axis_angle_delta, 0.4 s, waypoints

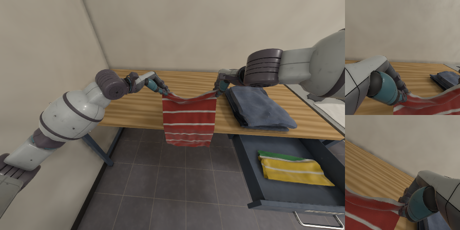R 728 -170 1005, 22 9 -97, 97 1 22, 0, tips 19 53 153, 32 63 155, 7 62 153. L 727 86 1001, 16 -71 -69, -98 0 -22, 0, tips 18 -52 154, 29 -64 155, 5 -64 155. Base. Head 5 45. Camera 235 7 1329, 70 6 -71, 9 -100 0

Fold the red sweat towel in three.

right position: 0.9 0.0 -0.7; rotation: 0.04 -1.00 -0.04 0.5; thumb: 0.6 3.0 -1.2; index: -0.4 -2.2 -1.0; middle: 0.0 -0.7 -0.3
left position: 0.9 0.0 -0.6; rotation: 0.08 -1.00 -0.02 0.5; thumb: 0.6 -3.3 -1.4; index: -0.1 2.1 -0.9; middle: 0.1 1.0 -0.6
base: 0.0 0.0 0.0
